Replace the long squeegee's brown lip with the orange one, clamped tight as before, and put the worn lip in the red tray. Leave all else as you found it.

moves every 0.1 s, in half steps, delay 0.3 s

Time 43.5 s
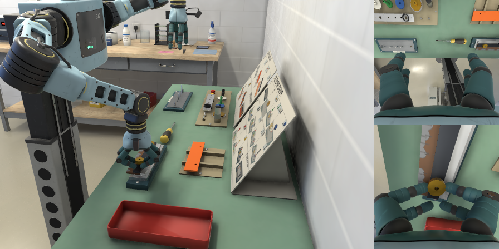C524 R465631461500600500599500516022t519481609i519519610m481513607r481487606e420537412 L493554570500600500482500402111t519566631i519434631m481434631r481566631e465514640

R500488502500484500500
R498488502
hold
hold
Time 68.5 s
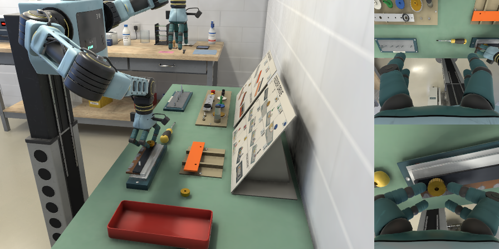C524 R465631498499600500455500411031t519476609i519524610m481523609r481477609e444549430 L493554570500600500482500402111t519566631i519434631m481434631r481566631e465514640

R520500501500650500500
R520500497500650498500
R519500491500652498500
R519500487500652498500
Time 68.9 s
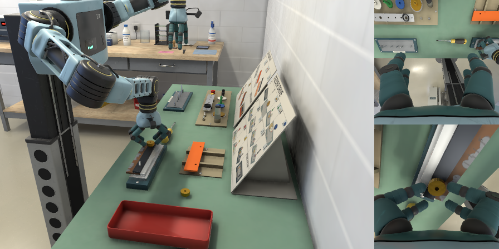C524 R469631500499600500402499480031t519476609i519524610m481523609r481477609e444554432 L493554570500600500482500402111t519566631i519434631m481434631r481566631e465514640

R515500481500652500500e482520497
R512500479498644500500t500505500i500495499m500495500r500505500
R505498482498612500500
R501498488500574500500t500505500i500495500
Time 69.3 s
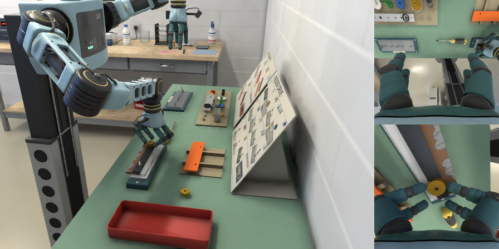C524 R472631499500600500423500564031t519476609i519524610m481523609r481477609e440559432 L493554570500600500482500402111t519566631i519434631m481434631r481566631e465514640

R498498496500526498500t500501500m500495500r500505500
R496500504500486500500t500501499i500498499m500499500r500501500
R493500512500434500500t500503498i500496497m500497498r500503498
R491500517500390500500i500495496m500497497r500503497
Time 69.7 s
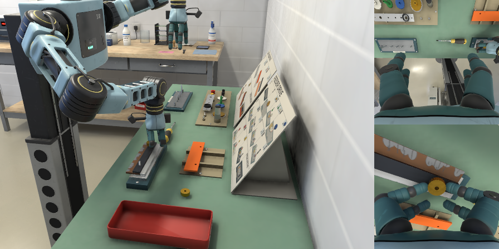C524 R474631496499600500484500599024t519480609i519521609m481519609r481481609e438562431 L493554570500600500482500402111t519566631i519434631m481434631r481566631e465514640

R487498519500362500500t500504498i500495497r500503498e524476506
R483498517500352500500t500504498i500495498e524472506
R479498512500350500500e522468502
R475498508500350500500m500499500
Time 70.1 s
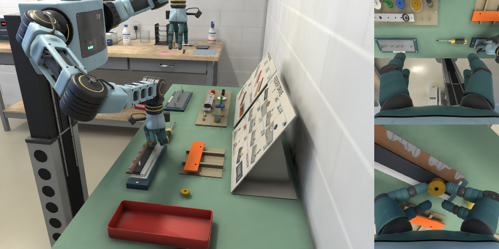C524 R474631498499600500458500591023t519481609i519520609m481516608r481484607e439561431 L493554570500600500482500402111t519566631i519434631m481434631r481566631e465514640

R474498504500350500500
R474498498500348502500
R475498492500348502500
R477498488500348502500
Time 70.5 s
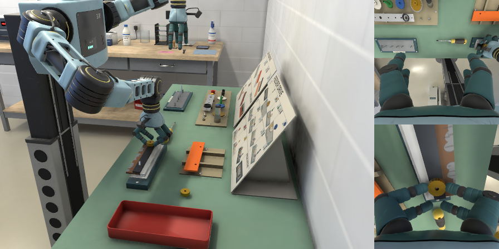C524 R471631500500600499403500525022t519481609i519520609m481514606r481486606e443556432 L493554570500600500482500402111t519566631i519434631m481434631r481566631e465514640

R481498483502350500500e505464488
R486498479502350500500e505460488
R490498477500350500500
R494498475500348500500
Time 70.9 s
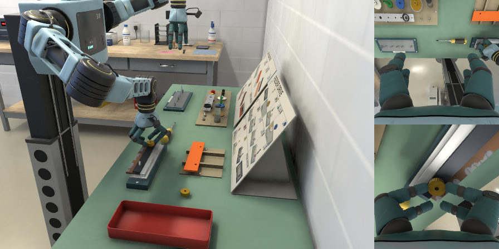C524 R467631499500600499420499439022t519481609i519520609m481514606r481486606e444552431 L493554570500600500482500402111t519566631i519434631m481434631r481566631e465514640

R500498476500348502500
R506498476500348502500
R510498479500350500500e510462501
R515498481500350500500
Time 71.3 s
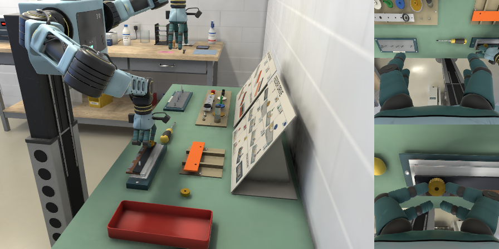C524 R465631496500600500498500400022t519481609i519520609m481514606r481486606e445545429 L493554570500600500482500402111t519566631i519434631m481434631r481566631e465514640

R519498485500348500500
R521498490500348500500
R522498496500348502500
R522498502500350502500
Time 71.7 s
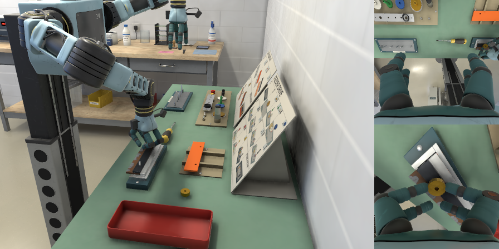C524 R466631492500600500577500436022t519481609i519520609m481514606r481486606e446539429 L493554570500600500482500402111t519566631i519434631m481434631r481566631e465514640

R521498508500348502500
R519498511502356500500t500503499i500496498e524472526
R513498511502386500500t500501499i500499499e520478524
R507498509500424500500t500499500i500501500m500501500r500499500e515484517
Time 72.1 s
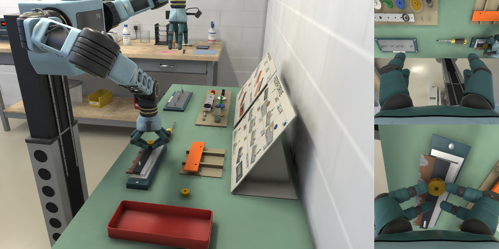C524 R470631491500600499598500520022t519481609i519520609m481514606r481486606e449535431 L493554570500600500482500402111t519566631i519434631m481434631r481566631e465514640

R502498504500462500500t500497500i500504500m500503500r500497500e507498511
R500498502500484500500t500496500i500504500m500505500r500495500
hold
R498500498i500501500m500504501r500496501
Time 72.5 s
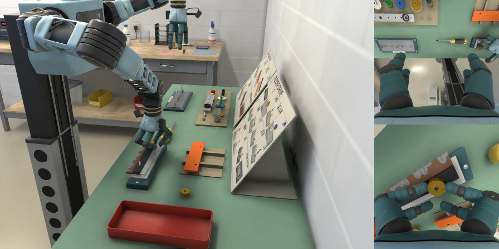C524 R473631493500600500561500579024t519480609i519520609m481514606r481486606e452531435 L493554570500600500482500402111t519566631i519434631m481434631r481566631e465514640

Rm500505502r500496502
Rr500496502
R496500500500508500500m500504502
R496500498500518498500
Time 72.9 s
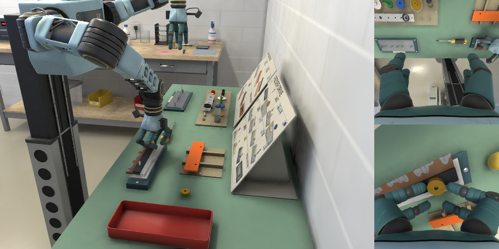C524 R473631493500600500555500584031t519476609i519524609m481518606r481481607e452531435 L493554570500600500482500402111t519566631i519434631m481434631r481566631e465514640

R492502493500550498500r500498501
R487500489500590498500
R479500488500626500500
R475500490500644500500
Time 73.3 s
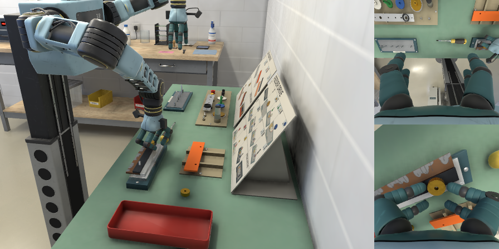C524 R473631493500600500558500581031t519476609i519524609m481522608r481478608e452531435 L493554570500600500482500402111t519566631i519434631m481434631r481566631e465514640

R474500494500650500500
R474500500500650500500e479526480
R475500506500652498500e485524487
R477500510500652498500
